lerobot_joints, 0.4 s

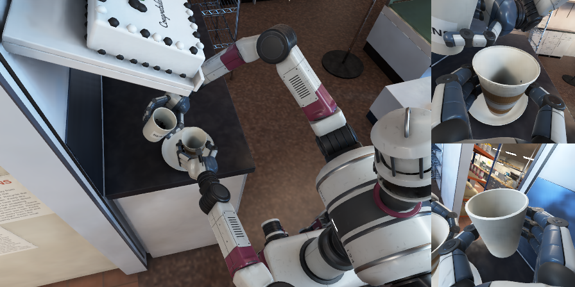R joints 158 42 -22 89 74 -75 -75, 619 -421 206, 67 74 -4, 65 -57 50, 67, tips 0 -47 145, 23 39 147, 0 37 147, -23 36 146. L joints 102 -9 78 74 -25 -4 32, 513 -374 124, 8 -97 -22, -100 -8 2, 64, tips 0 41 145, 23 -41 146, 0 -40 146, -23 -40 146. Torso joints 178. Camera 592 173 952, -15 -54 -83, -97 23 3
{"right_j1.pos": 157.6, "right_j2.pos": 42.3, "right_j3.pos": -22.3, "right_j4.pos": 89.3, "right_j5.pos": 73.7, "right_j6.pos": -74.7, "right_j7.pos": -74.9, "right_grip.pos": 53, "right_thumb_x.pos": 0.0, "right_thumb_y.pos": -47.2, "right_thumb_z.pos": 144.7, "right_index_x.pos": 23.0, "right_index_y.pos": 38.7, "right_index_z.pos": 146.7, "right_middle_x.pos": 0.0, "right_middle_y.pos": 37.4, "right_middle_z.pos": 146.5, "right_ring_x.pos": -23.0, "right_ring_y.pos": 36.2, "right_ring_z.pos": 146.3, "left_j1.pos": 101.9, "left_j2.pos": -9.0, "left_j3.pos": 78.4, "left_j4.pos": 74.2, "left_j5.pos": -24.9, "left_j6.pos": -3.7, "left_j7.pos": 31.8, "left_grip.pos": 51, "left_thumb_x.pos": 0.0, "left_thumb_y.pos": 41.3, "left_thumb_z.pos": 145.0, "left_index_x.pos": 23.0, "left_index_y.pos": -40.5, "left_index_z.pos": 146.4, "left_middle_x.pos": 0.0, "left_middle_y.pos": -40.2, "left_middle_z.pos": 146.4, "left_ring_x.pos": -23.0, "left_ring_y.pos": -39.8, "left_ring_z.pos": 146.5, "t1.pos": 178.0}

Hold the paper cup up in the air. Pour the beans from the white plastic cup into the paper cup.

{"right_j1.pos": 157.5, "right_j2.pos": 43.0, "right_j3.pos": -21.6, "right_j4.pos": 88.9, "right_j5.pos": 73.3, "right_j6.pos": -74.9, "right_j7.pos": -77.6, "right_grip.pos": 41, "right_thumb_x.pos": 0.0, "right_thumb_y.pos": -37.7, "right_thumb_z.pos": 144.2, "right_index_x.pos": 23.0, "right_index_y.pos": 33.8, "right_index_z.pos": 146.3, "right_middle_x.pos": 0.0, "right_middle_y.pos": 31.8, "right_middle_z.pos": 145.8, "right_ring_x.pos": -23.0, "right_ring_y.pos": 31.6, "right_ring_z.pos": 145.6, "left_j1.pos": 101.9, "left_j2.pos": -9.1, "left_j3.pos": 78.4, "left_j4.pos": 74.2, "left_j5.pos": -24.9, "left_j6.pos": -3.7, "left_j7.pos": 31.8, "left_grip.pos": 39, "left_thumb_x.pos": 0.0, "left_thumb_y.pos": 36.7, "left_thumb_z.pos": 144.9, "left_index_x.pos": 23.0, "left_index_y.pos": -38.3, "left_index_z.pos": 146.2, "left_middle_x.pos": 0.0, "left_middle_y.pos": -39.1, "left_middle_z.pos": 146.3, "left_ring_x.pos": -23.0, "left_ring_y.pos": -38.7, "left_ring_z.pos": 146.5, "t1.pos": 178.0}
